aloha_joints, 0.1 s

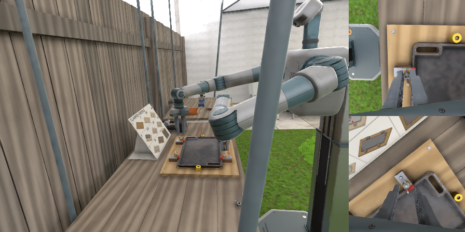R joints 76 28 -82 72 -102 87 89, 724 -206 888, 0 0 -100, -71 -70 0, 35. L joints 71 24 -89 122 71 -93 16, 448 47 882, 0 0 -100, 99 17 0, 16. Torso joints 752. Base. Camera 488 1111 1372, 20 -94 -27, -98 -18 -8
[1.231, 0.424, -1.550, 2.122, 1.244, -1.631, 0.284, 0.12, 1.325, 0.485, -1.439, 1.249, -1.785, 1.519, 1.550, 0.27, 0.752, 0.000, 0.000, 0.000]

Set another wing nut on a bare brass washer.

[1.209, 0.392, -1.561, 2.090, 1.210, -1.617, 0.298, 0.07, 1.325, 0.485, -1.439, 1.250, -1.785, 1.518, 1.550, 0.27, 0.753, 0.000, 0.000, 0.000]
